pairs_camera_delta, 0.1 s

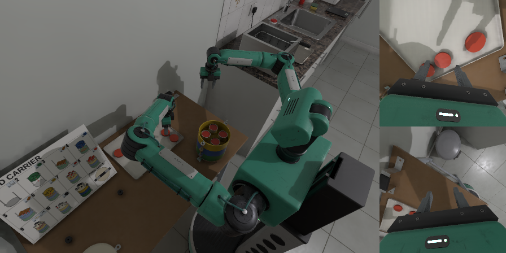R 105 -239 1300, -9 62 78, 100 2 10, 55. L -137 6 1239, -8 63 78, -16 -78 61, 64. Base. Camera 1034, 8 -62 -78

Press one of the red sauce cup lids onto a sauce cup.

R: position x=+0 y=+0 z=+0 | L: position x=+0 y=+4 z=+5 rotation rx=+0.3 ry=-0.1 rz=+0.1 | base forward=+0 left=+0 turn_left=+0.0
